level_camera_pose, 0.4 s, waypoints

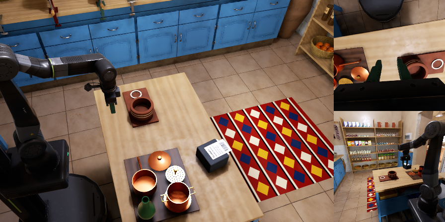R -238 974 869, 0 100 1, -25 -1 97, 36. Base. Camera 1212, 1 75 66, 100 -2 0
R441744467500600501475499597036 B500500500

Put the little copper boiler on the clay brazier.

R467750439500600500475500597036
